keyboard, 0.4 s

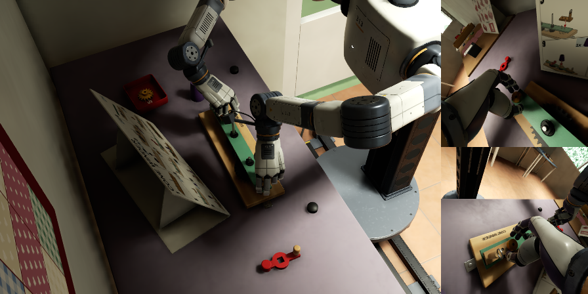R -62 1173 1026, 0 100 0, 88 0 -48, 35, tips 15 22 124, 24 72 125, 6 72 125, -10 41 63, -22 40 56. L 44 1182 772, 0 100 0, 2 0 100, 35, tips 15 -22 125, 23 -72 126, 6 -72 125, -10 -40 62, -22 -40 57. Base. Camera 1252, -5 80 60, 100 6 0

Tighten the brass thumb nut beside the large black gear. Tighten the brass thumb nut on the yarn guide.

R> a1 r1 w2 k5 q30 j2 ring 0 0 2 little 0 0 1 L> a1 r1 q31 ring 0 0 3 little 0 0 1
